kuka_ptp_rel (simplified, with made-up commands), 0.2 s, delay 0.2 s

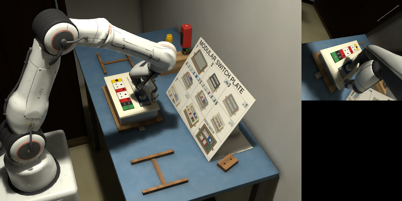R joints -15 21 106 25 67 -149, 537 250 116, 22 3 -98, -43 90 -6, 26, tips 22 33 177, 22 99 177, 9 61 105, -14 57 93, -30 55 84. Torso joints 496. Base. Camera 189 -878 1155, 23 70 -67, 95 -31 -1

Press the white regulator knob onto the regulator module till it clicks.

PTP_REL {A1 -0.03, A2 0.02, A3 0.03, A4 0.06, A5 -0.06, A6 -0.01}
GRIP(25.5)
SET_index({index_x 0.4, index_y 1.0, index_z 0.1})
